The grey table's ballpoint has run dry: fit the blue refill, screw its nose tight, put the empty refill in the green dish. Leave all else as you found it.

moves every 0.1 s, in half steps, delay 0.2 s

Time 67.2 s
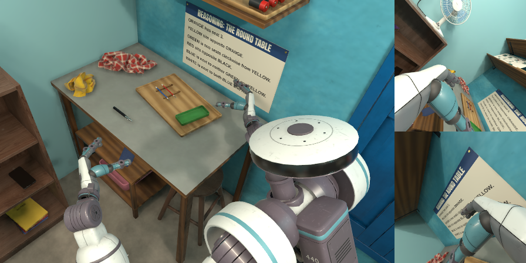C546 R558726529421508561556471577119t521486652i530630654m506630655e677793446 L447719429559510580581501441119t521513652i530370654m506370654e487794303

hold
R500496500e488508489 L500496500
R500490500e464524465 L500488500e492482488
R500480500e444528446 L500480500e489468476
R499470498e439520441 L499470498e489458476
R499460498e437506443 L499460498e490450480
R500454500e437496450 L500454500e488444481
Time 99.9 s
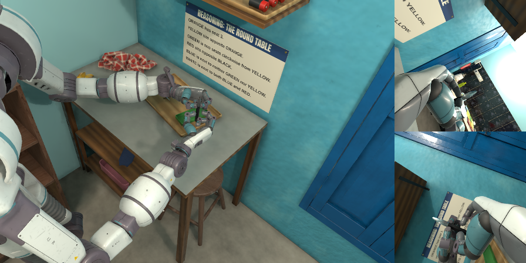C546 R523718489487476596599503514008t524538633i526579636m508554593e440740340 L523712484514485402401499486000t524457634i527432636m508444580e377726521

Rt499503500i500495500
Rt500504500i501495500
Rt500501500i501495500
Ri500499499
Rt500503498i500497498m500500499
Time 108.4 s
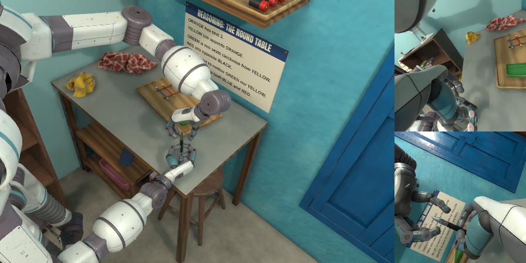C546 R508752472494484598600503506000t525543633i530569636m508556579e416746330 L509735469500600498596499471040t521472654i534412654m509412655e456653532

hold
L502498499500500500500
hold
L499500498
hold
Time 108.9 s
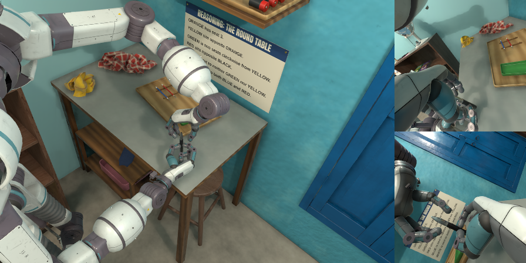C546 R508752472494484599600503507000t526543634i531568636m508556579e416746330 L509736469500600500592500462040t521472654i534412654m509412655e459648530

Rt503512494i499487491
hold
Rt503511494i499488492
Ri501489493
hold
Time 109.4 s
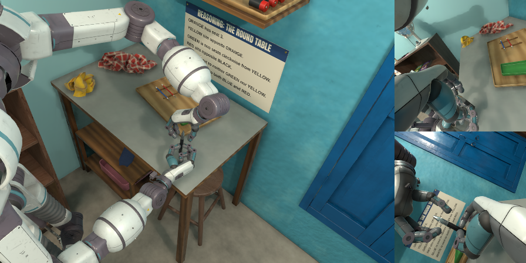C546 R508752472494484599600503507000t526543634i528568636m508556579e416746330 L509736469500600500592500462040t521472654i534412654m509412655e459648530

hold
R502500501501500496500 L502500501e504490499
R505500503503500489500 L505500503e505482496
R507500502504500486500 L505498503e507478496
R507500502505500488500 L505498503e507480496
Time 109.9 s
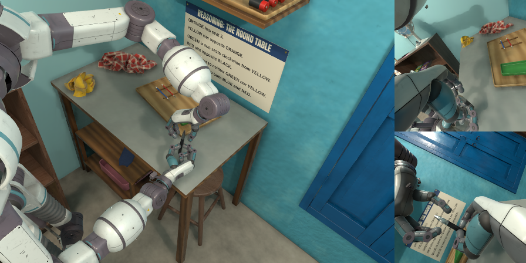C546 R509752472494484598600500507000t527543634i527568636m508556579e416747330 L509736469500600500592500462040t521472654i534412654m509412655e460647529

Le504490499
R502500499501500498500
hold
hold
Rt501511495 L499500502500502500500t500497500i500501500m500502500
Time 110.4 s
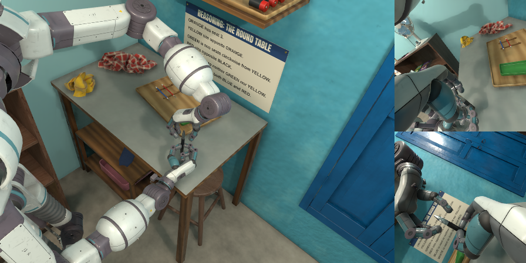C546 R510751472492481598600493506000t527543634i527568636m508556579e417747333 L510736469500600500592500462040t521472654i534412654m509412655e461643529

L497500503500504500500t500494500i500505500m500505500
L499500502500506500500t500494500m500505500
L500500500500506500500t500494500i500505500m500505500
L500500500500506500500t500495500i500505500m500505500
L499500498500506500500t500495500i500505500m500505500
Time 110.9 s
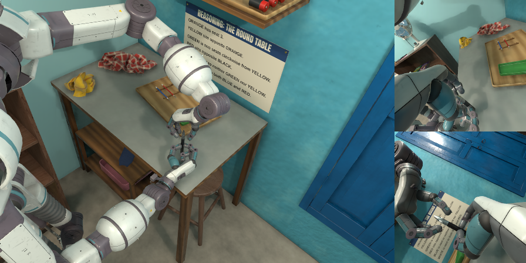C546 R510752472492481598600493506000t526543634i527568636m508556579e417747333 L510736470500600500591500459030t521467654i534417655m509416655e461643529

L500500500500506500500t500495500i500505500m500505500
L500500500t500495500i500505500m500505500
L500500500500504500500t500495500i500505500m500505500
L500500500500506500500t500495500i500505500m500505500
L500500500500502500500t500494500i500505500m500505500
